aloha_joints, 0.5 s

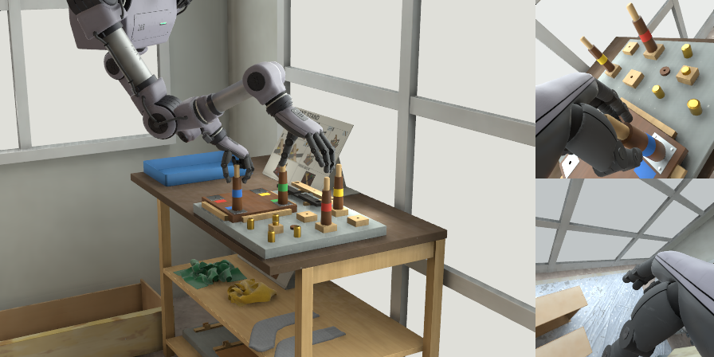R joints 22 -10 96 -10 -81 -1, 586 -210 1235, 0 0 -100, 100 0 0, 96, tips 15 -12 123, 26 105 124, 5 106 125, -16 106 122, -40 102 103. L joints -50 13 105 -28 -28 59, 165 366 1009, -1 -1 -100, -91 -42 1, 34, tips 15 -22 124, 23 -72 126, 5 -71 125, -11 -40 66, -27 -38 59. Torso joints 791. Base. Camera 1164 -1990 1716, -34 90 -27, 94 35 0
[-0.869, 0.233, 1.839, -0.481, -0.483, 1.030, 0.36, 0.015, -0.022, 0.124, 0.023, -0.072, 0.126, 0.005, -0.071, 0.125, -0.011, -0.040, 0.066, -0.027, -0.038, 0.059, 0.388, -0.178, 1.677, -0.174, -1.417, -0.019, 1.00, 0.015, -0.012, 0.123, 0.026, 0.105, 0.124, 0.005, 0.106, 0.125, -0.016, 0.106, 0.122, -0.040, 0.102, 0.103, 0.791, 0.000, 0.000, 0.000]

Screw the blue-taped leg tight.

[-0.636, -0.025, 1.792, -0.722, -1.215, 1.791, 0.36, 0.015, -0.022, 0.124, 0.023, -0.072, 0.126, 0.005, -0.071, 0.125, -0.011, -0.040, 0.066, -0.027, -0.038, 0.059, 0.388, -0.179, 1.676, -0.175, -1.417, -0.019, 1.00, 0.015, -0.012, 0.123, 0.026, 0.105, 0.124, 0.005, 0.106, 0.125, -0.016, 0.106, 0.122, -0.040, 0.102, 0.103, 0.791, 0.000, 0.000, 0.000]
